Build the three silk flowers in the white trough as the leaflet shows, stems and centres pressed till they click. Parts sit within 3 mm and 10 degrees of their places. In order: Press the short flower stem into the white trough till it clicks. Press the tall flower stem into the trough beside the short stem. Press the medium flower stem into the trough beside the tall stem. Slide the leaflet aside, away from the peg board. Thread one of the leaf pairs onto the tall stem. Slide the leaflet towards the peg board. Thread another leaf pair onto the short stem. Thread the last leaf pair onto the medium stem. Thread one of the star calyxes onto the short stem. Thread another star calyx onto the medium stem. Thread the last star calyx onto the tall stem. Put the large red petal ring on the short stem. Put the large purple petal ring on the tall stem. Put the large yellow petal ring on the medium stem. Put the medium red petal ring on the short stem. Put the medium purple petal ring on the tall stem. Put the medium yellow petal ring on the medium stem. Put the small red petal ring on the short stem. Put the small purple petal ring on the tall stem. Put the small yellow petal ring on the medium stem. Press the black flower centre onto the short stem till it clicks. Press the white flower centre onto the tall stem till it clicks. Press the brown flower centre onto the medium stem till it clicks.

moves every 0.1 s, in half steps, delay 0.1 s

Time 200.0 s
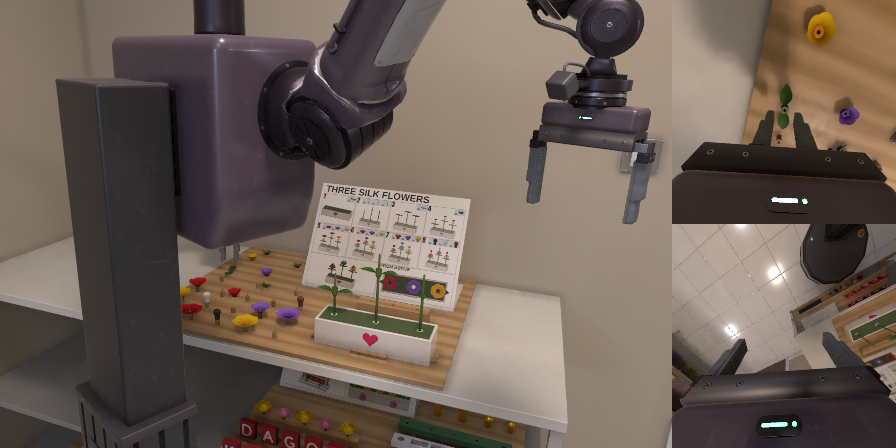C518 R581547414500600500430500572110e527469362 L432646620500600500599500487027e406530566

hold
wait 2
L501498496
L503498495
hold
hold
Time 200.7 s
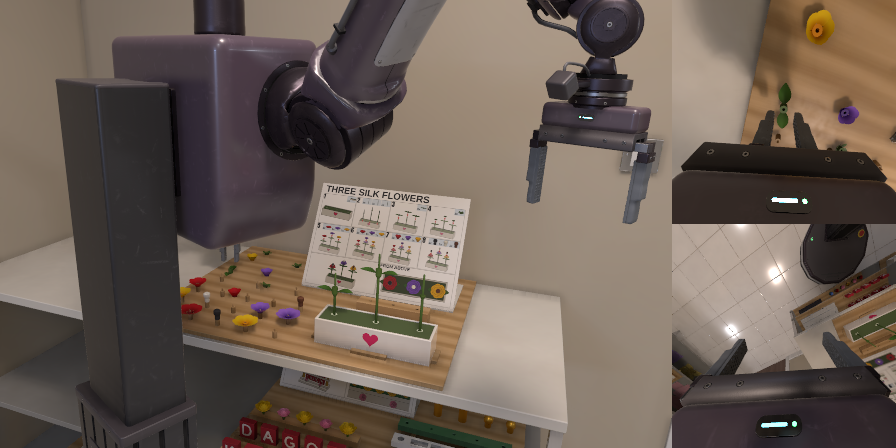C518 R581547414500600500430500572110e527469362 L432646620500600500599500487027e406530566

hold
L499508498500500500497
L500520500
L499528498
L502532499502500499497
L499528498
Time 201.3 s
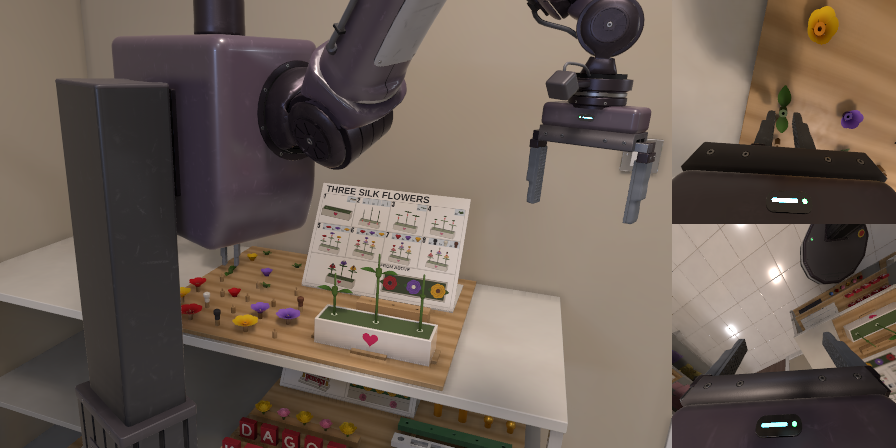C518 R582547414500600500430500572110e527469363 L432652620500600500599500488021e410534566

L499518496
L497508499
hold
hold
L499498498500500500497
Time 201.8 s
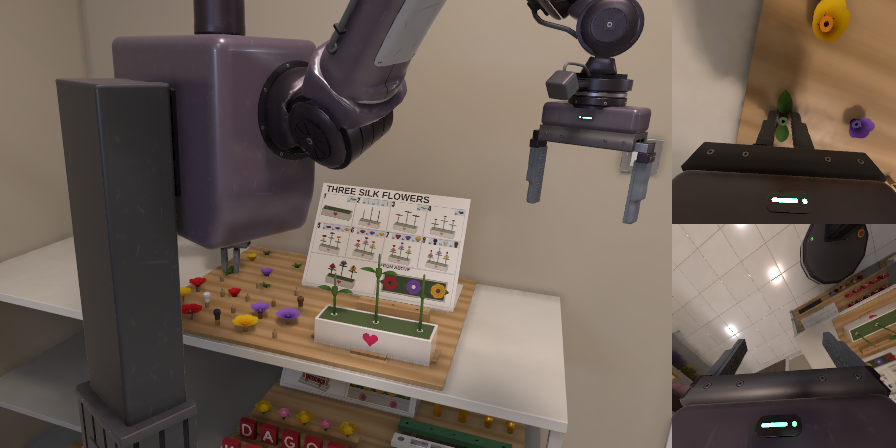C518 R581547414500600500430500572110e527469362 L432655620500600500599500488021e411535566

hold
hold
hold
L499496498500500500497
hold
L499498498500500500497
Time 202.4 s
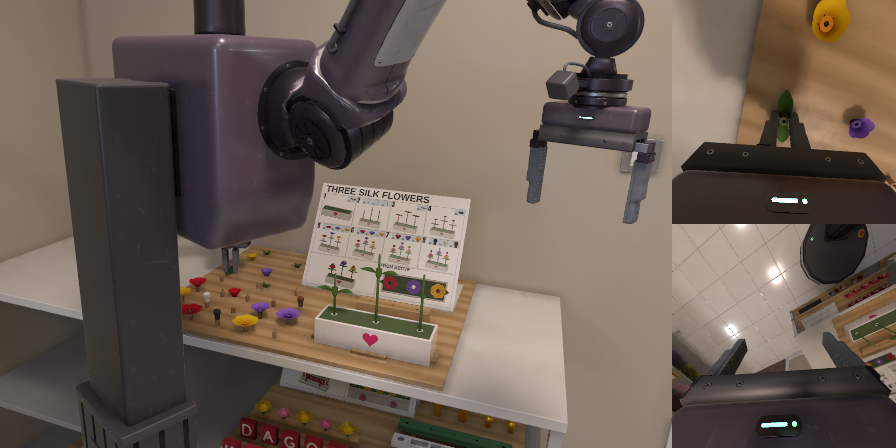C518 R581547414500600500430500572110e527469362 L432655620500600500599500488015e411535566

hold
hold
hold
L499496498500500500497
L501492497500498500509
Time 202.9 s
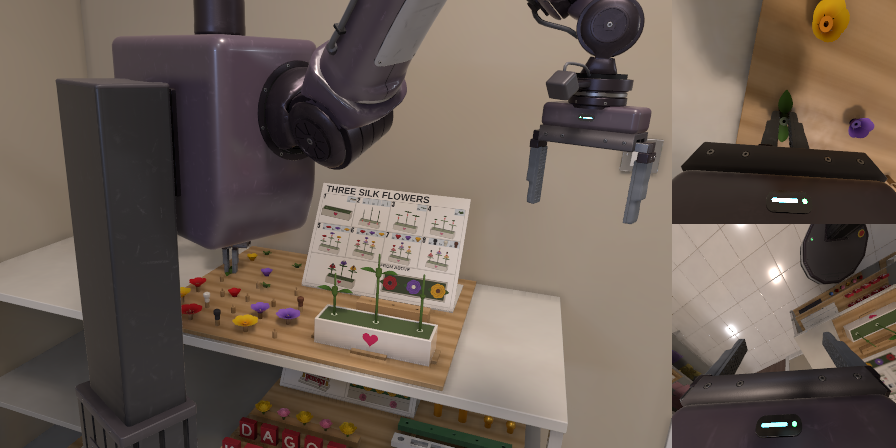C518 R582547414500600500430500572110e527469362 L432655620500600500599500487011e411535566

L503486497502498499497
L510480497502498499500
L523474493500496500500
L535472491498492501500
L552468486500488500500
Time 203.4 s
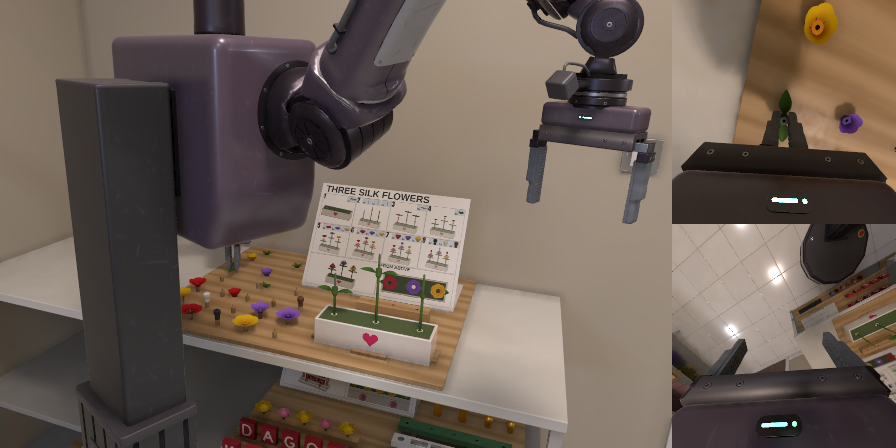C518 R581547414500600500430500572110e527469362 L436650620501600500600499491010e410532567

L567466479500484500500
L574466469500480500496
L581468458500478500509
L580466448500478500497
L578466440500478500500
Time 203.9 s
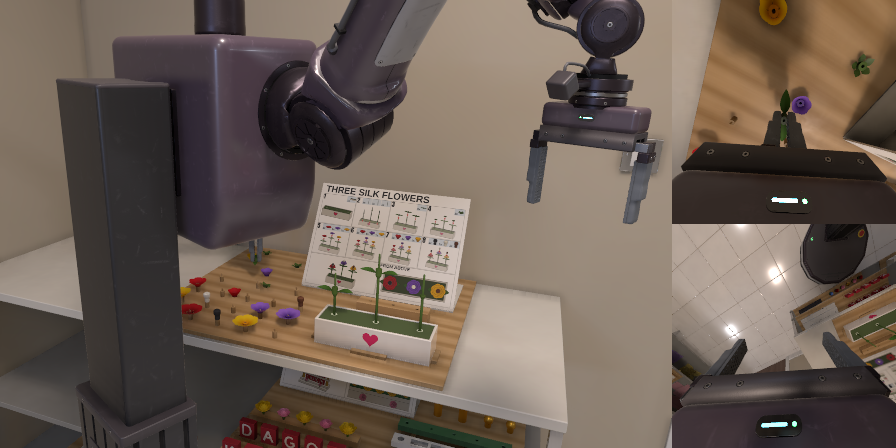C518 R582547414500600500430500572110e527469362 L456641612500600500600500509008e412529568

L574466435500476500500e518488505
L572466430498474501500
L571464426498476501500
L569466426500478500500
L570466428500476500500
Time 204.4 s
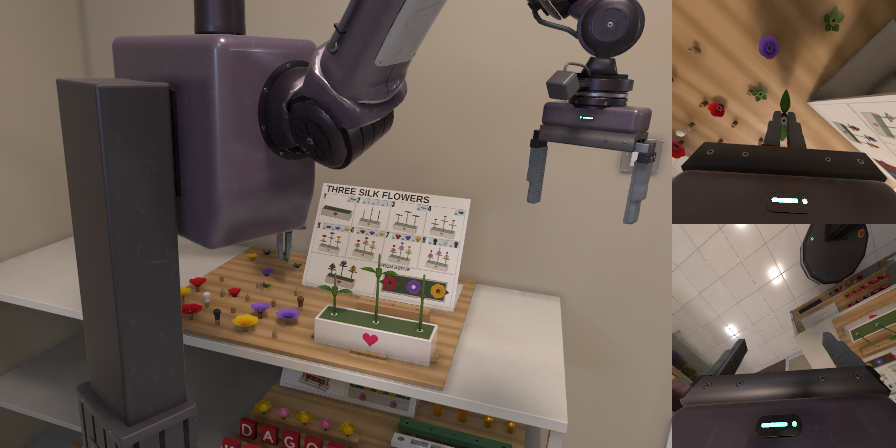C518 R582547414500600500430500572110e527469362 L477632593500600500595500531008e417527569

L569464426500476500500
L569464426500478500500
L570466428498476501500e555494502
L570466428497476499500e559492501
L569466426500478500500e564494497
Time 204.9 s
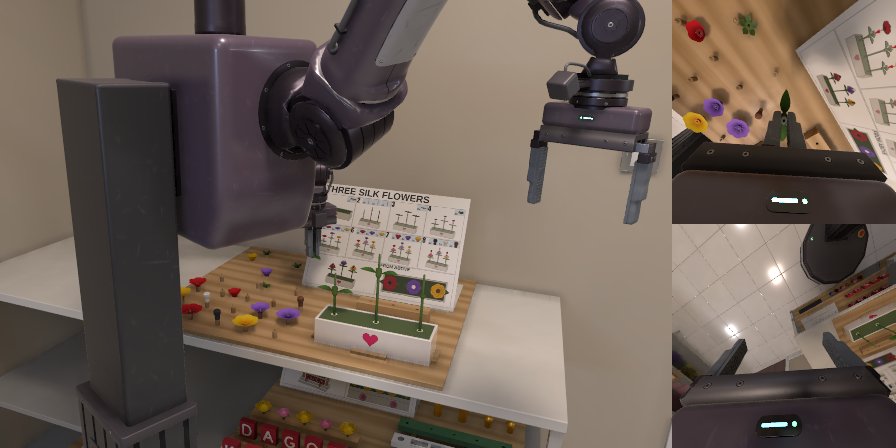C518 R582547414500600500430500572110e527469362 L497622573500600500585500552008e430526569

L569466426500476500500e575482494
L570464428500476500500e582462489
L568466429500478500500e585452482
L568466429498478501500e583450477
L568464429497476499500e580454469
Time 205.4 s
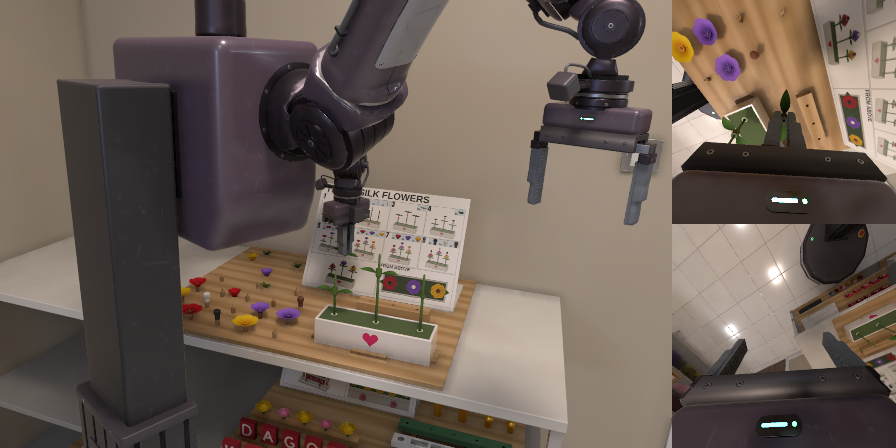C518 R582547414500600500430500572110e526469362 L517613553500600500572500569008e452516565

L568466429500476500500e579462463
L568464429500476500500e580464454
L568466429500476500500e576474449
L566466429499478498500e573478444
L564466430499478498500e566478442
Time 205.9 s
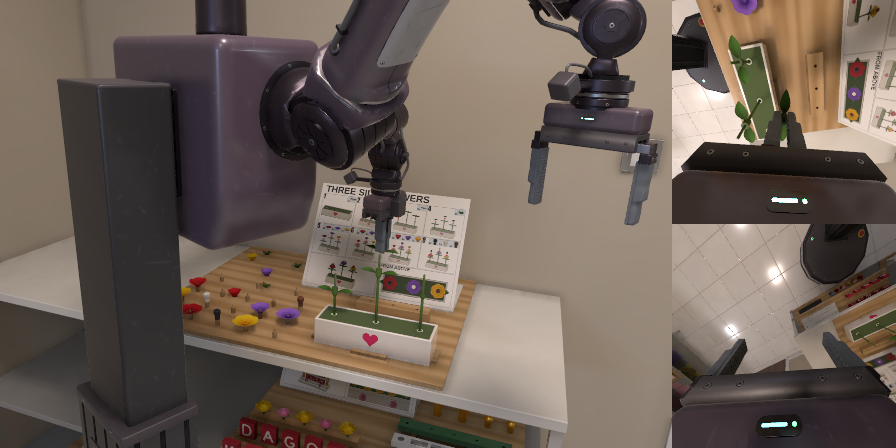C518 R582547414500600500430500572110e526469362 L537604533500600500554500584008e473507553

L558470438499480498500e561488441
L552476444500482500500e550490445
L541484456500484500500e542488447
L530490468499488498500e531494459
L519496480499494498500
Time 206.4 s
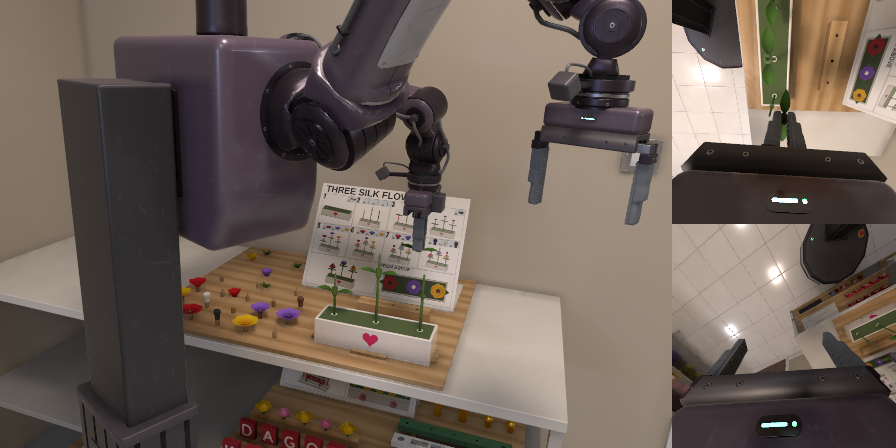C518 R582547414499600500430500572110e526469362 L553597516500600500537500593008e485504539

L509500487499496498500
L502502493
L499502498
L497502499
hold
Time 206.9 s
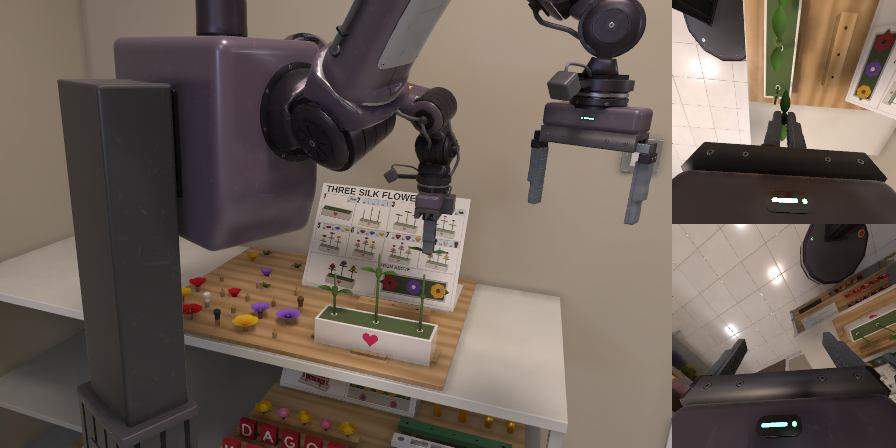C518 R582547414499600500430500572110e526469362 L555598515501600500536500593008e487504537

hold
hold
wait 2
L494500502
hold
L496498501
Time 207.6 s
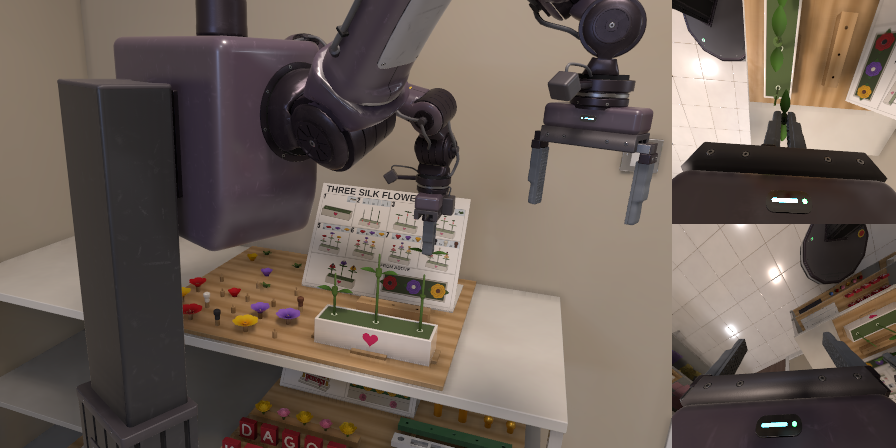C518 R582547414499600500430500572110e526469362 L555598515501600500536500593008e487505537

L496498501
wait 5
L494508487
L491520478
L492532480
L494538487
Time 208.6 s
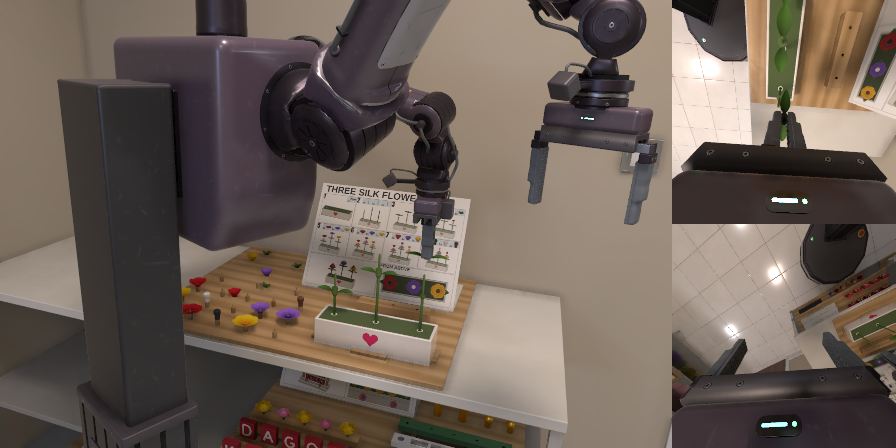C518 R582547414499600500430500572110e526469362 L554601512501600500536500593008e488507537

L494532495
L496522499
L496514501500500500500
L496512501
hold
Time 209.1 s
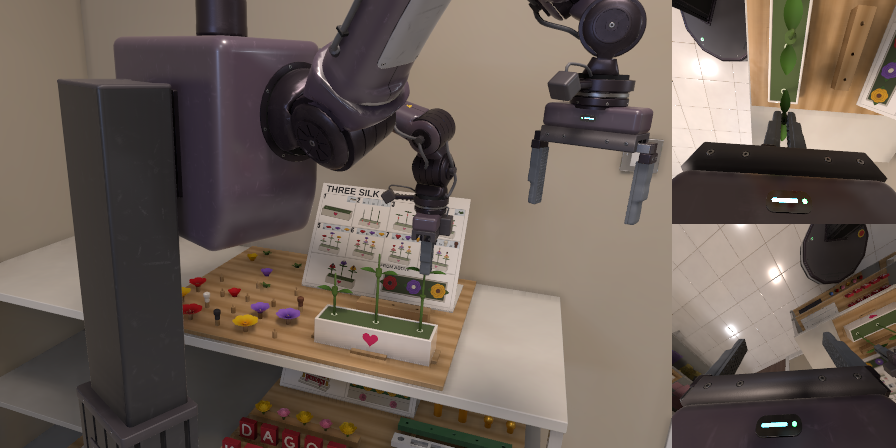C518 R581547414500600500430500572110e526469362 L554607511501600500536500593008e489510536

hold
hold
hold
hold
hold
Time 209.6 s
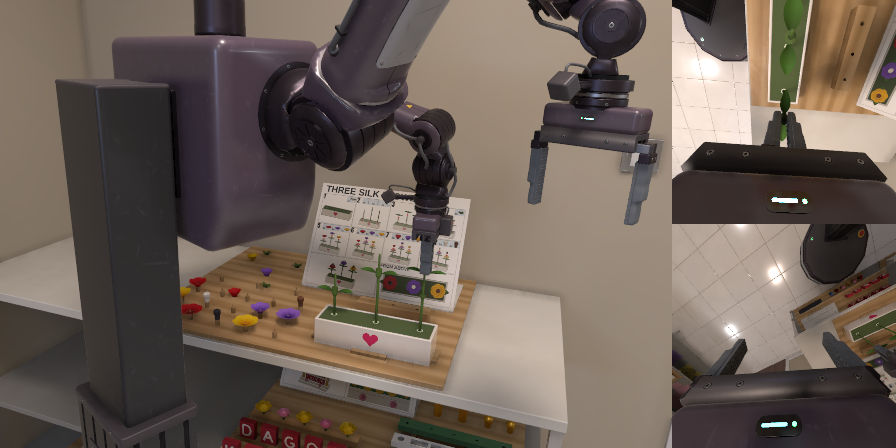C518 R582547414500600500430500572110e527469363 L554607511501600500536500593008e489510536

L496510499
L496508499
L496502501
L496494501
L497484505
L498474507
L499470509
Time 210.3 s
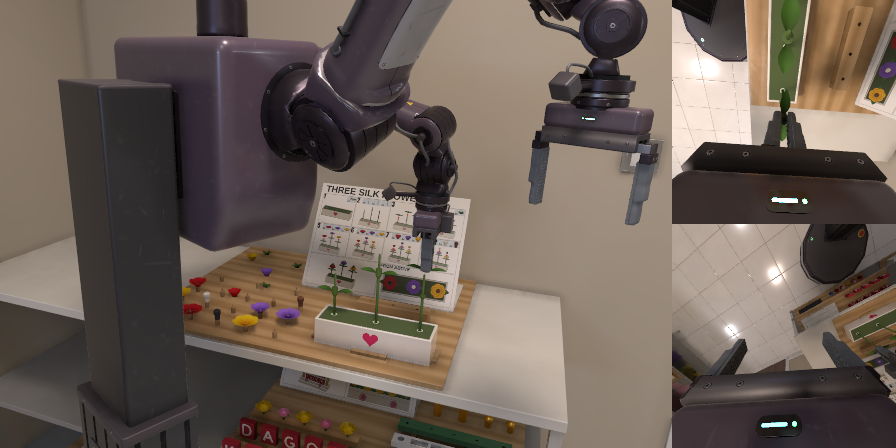C518 R582547414499600500430500572110e526469362 L554604512500600500536500593008e488509537

L499468511
L502472512
L502480512
L500488508
L499492504
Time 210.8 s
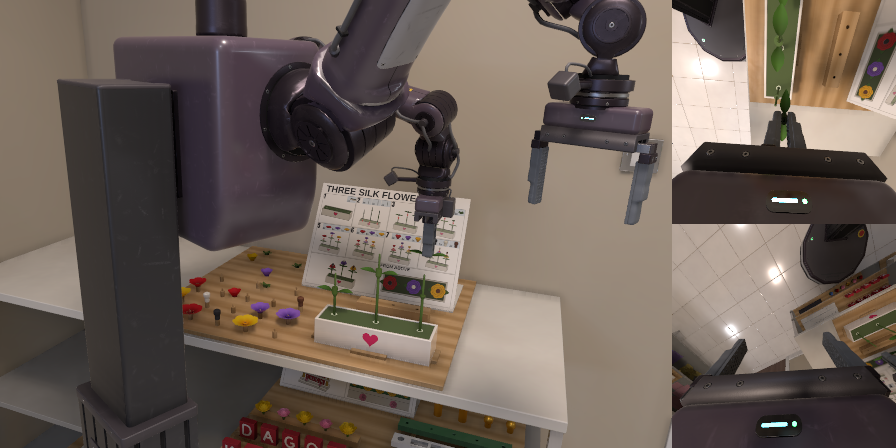C518 R582547414499600500430500572110e526469362 L555599515501600500536500593008e487506537

L496496501
hold
hold
hold
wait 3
L492508488e509500489
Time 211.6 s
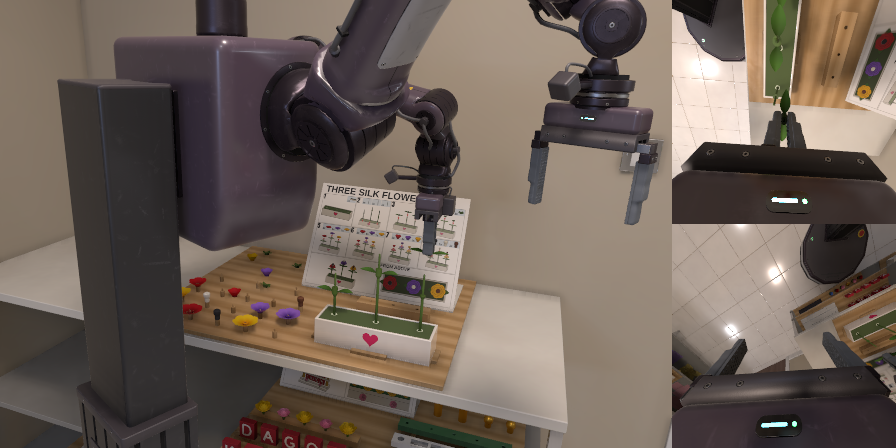C518 R582547414499600500430500572110e526469362 L555598515500600500536500593008e487506537

L489520478
L490532480
L492538488500500500500
L494532495
L496522499
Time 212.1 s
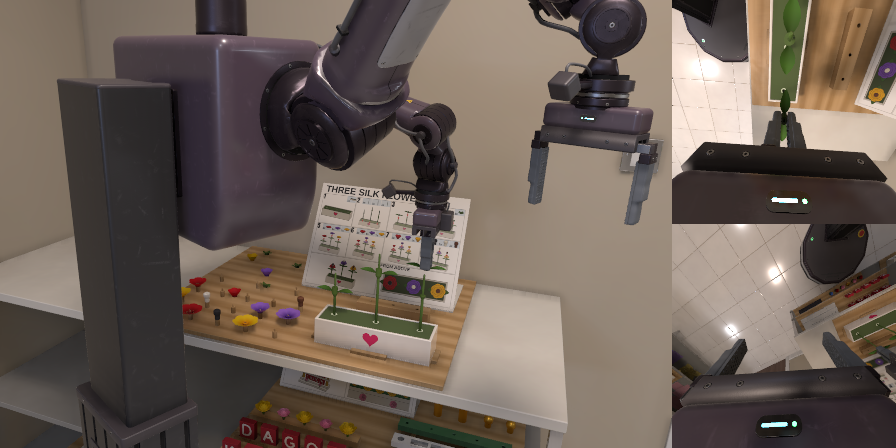C518 R582547414499600500430500572110e526469362 L554607511500600500536500593008e489509536

L496514499
L496512499
hold
hold
hold
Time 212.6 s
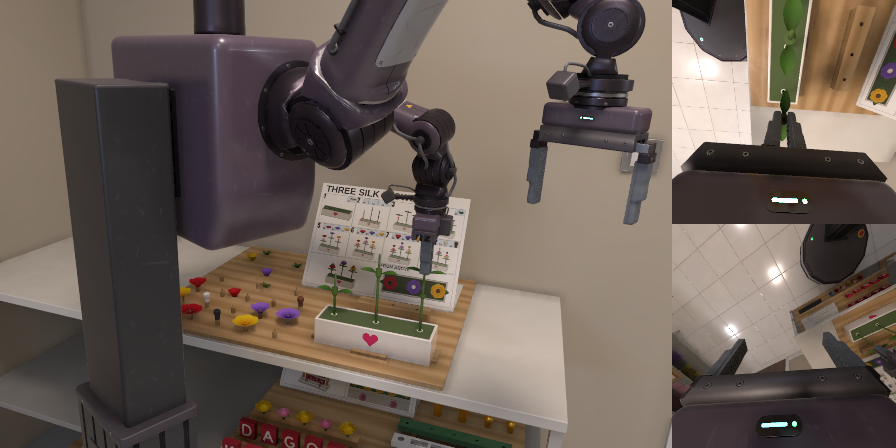C518 R582547414500600500430500572110e527469363 L554607511501600500536500593008e489510536

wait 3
L496508499
L496502499
L496496501
L497484503
L498472507
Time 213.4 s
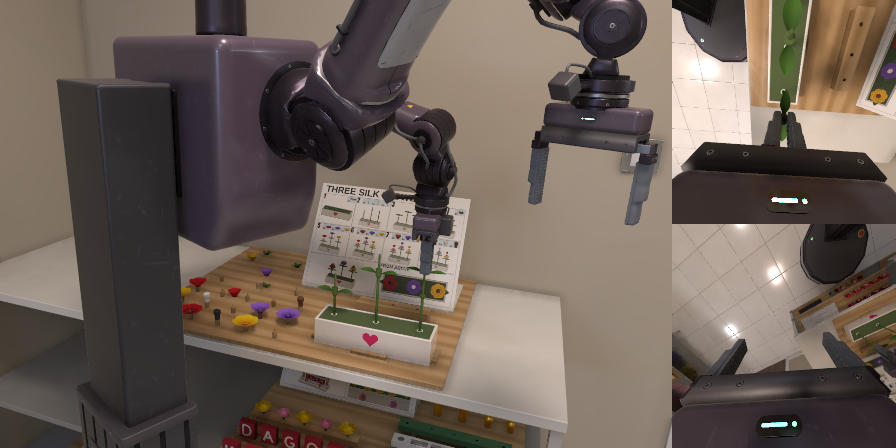C518 R582547414499600500430500572110e527469362 L554606511500600500536500593008e489509536

L499468509
L499470511
L502476512
L502482512
L500486508
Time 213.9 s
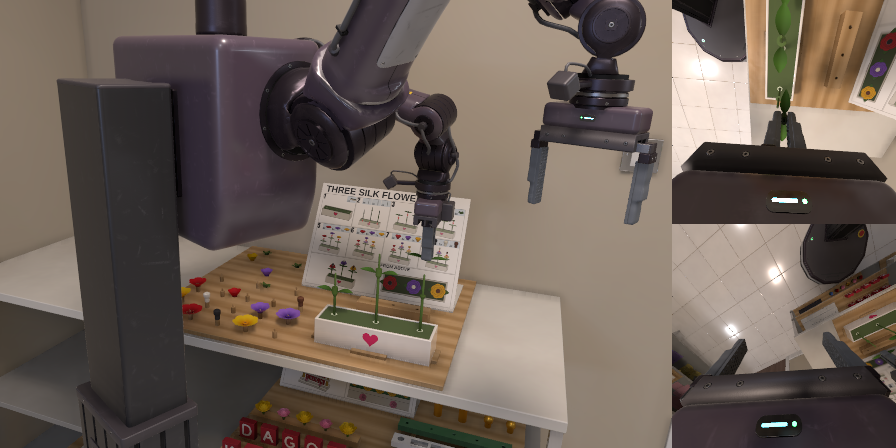C518 R582547414500600500430500572110e526469362 L555600514500600500536500593008e487506537

L499490504
hold
hold
hold
hold
hold
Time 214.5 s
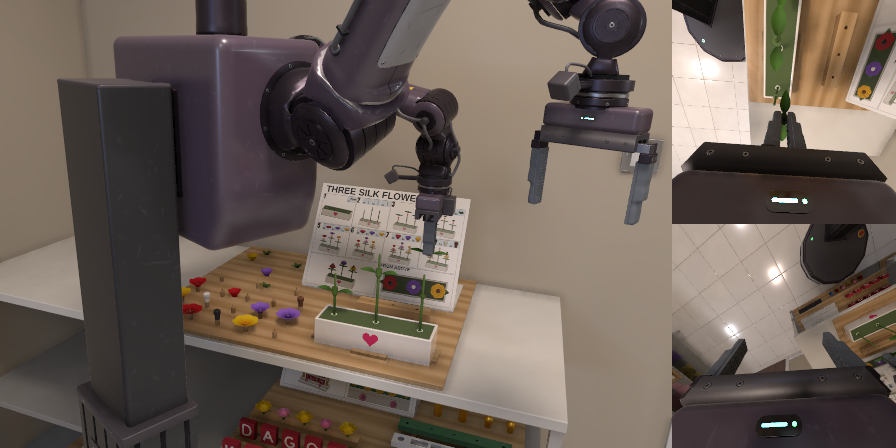C518 R582547414499600500430500572110e526469362 L555598515500600500536500593008e487505537

hold
L493508490
L487520479
L489532478
L491538486
L494532495e508512491
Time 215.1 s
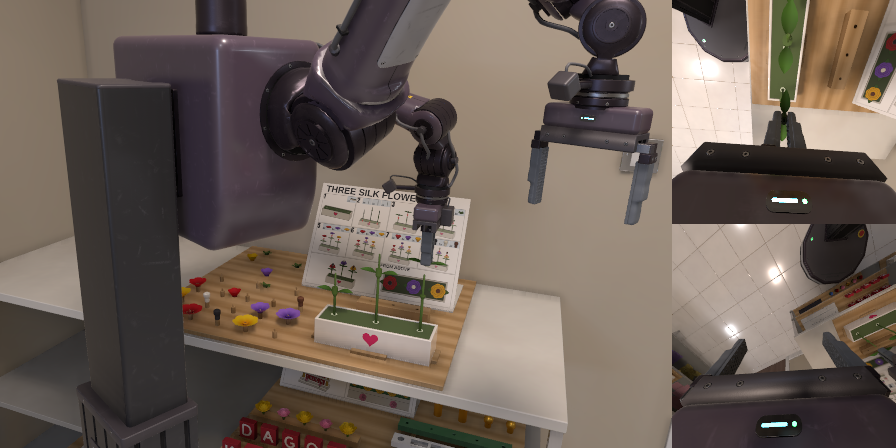C518 R582547414499600500430500572110e526469362 L554605511500600500536500593008e488509536

L496522499e509508489
L496514499
L496512499
hold
L496514499
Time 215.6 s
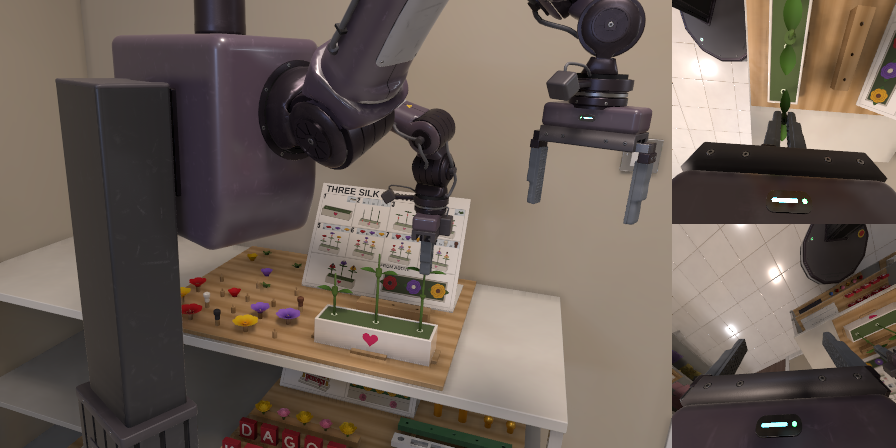C518 R581547414500600500430500572110e527469362 L554607511501600500536500593008e489510536

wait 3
L496512499
L496508499
L496504499
L496496501
L497484505
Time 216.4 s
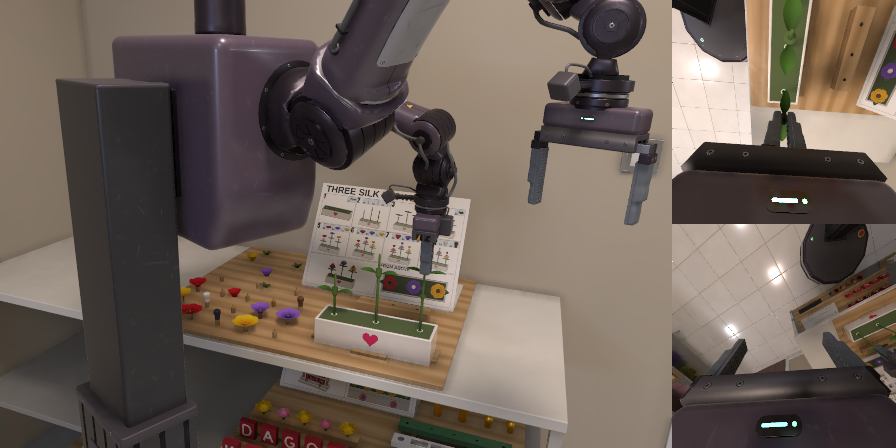C518 R582547414499600500430500572110e527469362 L554607511500600500536500593008e489510536

L498474507
L499470509
L500470513
L502474512
L501480510
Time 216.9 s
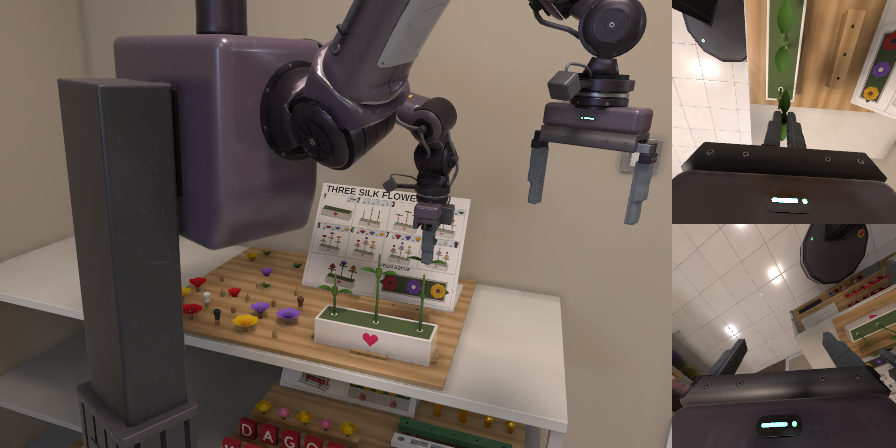C518 R582547414500600500430500572110e526469362 L554601513500600500536500593008e488506537

L500486508
L500492506
hold
L496498499
hold
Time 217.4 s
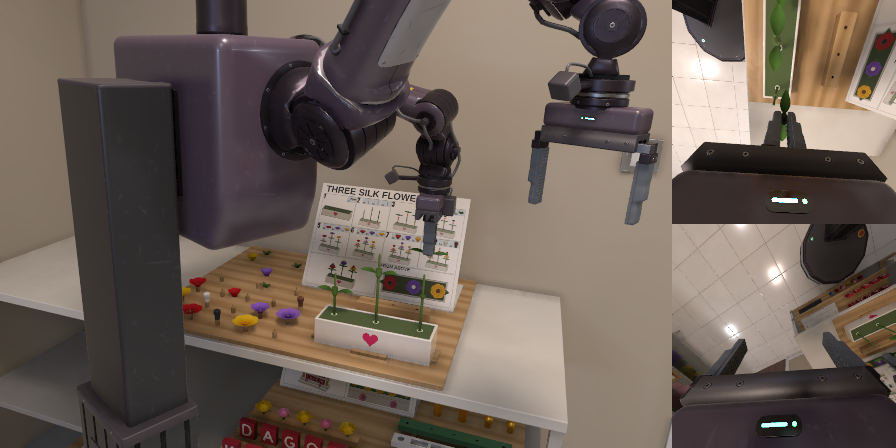C518 R582547414499600500430500572110e526469362 L555598515500600500536500593008e487505537

hold
hold
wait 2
L492508488
L489520478
L490532480
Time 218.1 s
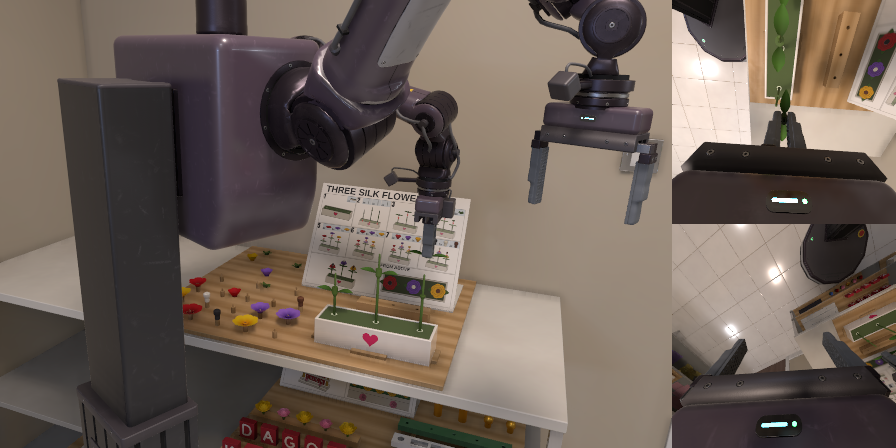C518 R582547414499600500430500572110e526469362 L554601513500600500536500593008e488506537

L491538486
L494532494
L496520499
L496514501
L496512501
